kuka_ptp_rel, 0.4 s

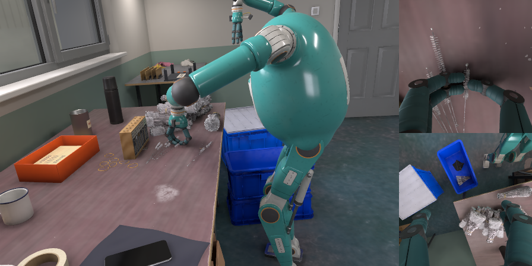R joints -28 103 69 108 113 -111 -63, 298 -451 1141, 0 0 -100, 0 100 0, 126, tips 0 -75 146, 12 74 147, -12 74 147. L joints 66 50 -71 101 63 -75 55, 453 157 750, 9 -3 -100, -98 20 -9, 4, tips 0 12 128, 12 -9 130, -12 -9 130. Torso joints 466. Base. Camera -89 1319 1273, 33 -88 -35, -94 -32 -8

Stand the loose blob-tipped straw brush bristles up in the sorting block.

R: PTP_REL {A1 0.00, A2 0.00, A3 0.01, A4 0.06, A5 0.02, A6 0.00, A7 0.06}
L: PTP_REL {A1 -0.71, A2 6.49, A3 5.04, A4 8.01, A5 0.28, A6 1.25, A7 5.36}
L: GRIP(0.0)
